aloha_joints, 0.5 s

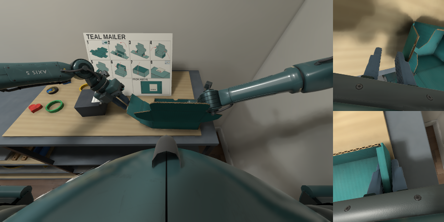R joints 95 34 -126 113 -136 58 102, 480 -142 34, 51 0 -86, -2 -100 -1, 12. L joints 95 53 -114 97 -60 51 28, 465 176 88, -1 -52 -85, -2 -85 52, 26. Torso joints 457. Base. Head 0 52. Camera 102 1 508, 62 0 -79, 0 -100 0
[1.651, 0.917, -1.990, 1.696, -1.051, 0.891, 0.481, 0.24, 1.659, 0.591, -2.197, 1.975, -2.369, 1.021, 1.775, 0.11, 0.457, 0.000, 0.000, 0.000, 0.000, 0.906]

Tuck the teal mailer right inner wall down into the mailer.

[1.434, 0.813, -1.824, 1.641, -0.838, 0.734, 0.318, 0.60, 1.625, 0.591, -2.210, 1.961, -2.454, 1.020, 1.815, 0.11, 0.455, 0.000, 0.000, 0.001, 0.000, 0.906]
